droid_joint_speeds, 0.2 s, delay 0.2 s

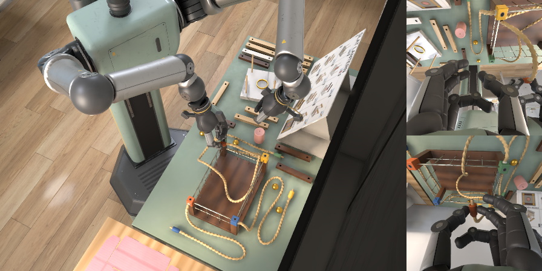R joints 123 2 -107 118 -62 -1 80, 449 81 236, 37 15 -92, -56 82 -9, 11, tips 0 -17 147, 23 24 147, 0 12 147, -23 -21 97. L joints 129 39 -134 102 -71 51 -104, 447 241 248, -39 -20 -90, 38 -92 4, 15, tips 0 16 145, 23 -19 146, 0 -16 147, -23 22 98. Torso joints 721. Base. Camera 1058 -305 1442, -46 25 -85, 55 83 -6

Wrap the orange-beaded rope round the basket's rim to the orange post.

[0.06, -0.04, -0.04, 0.00, 0.08, 0.04, 0.07, 1.00, 0.000, 0.000, 0.000, 0.000, 0.000, 0.000, 0.000, 0.000, 0.000, 0.000, 0.000, 0.000, 0.02, -0.01, 0.01, 0.00, -0.02, 0.02, 0.00, 0.88, 0.000, 0.000, 0.000, 0.000, 0.000, 0.000, 0.000, 0.000, 0.000, 0.000, 0.000, 0.000, -0.009, 0.000, 0.000, 0.00]
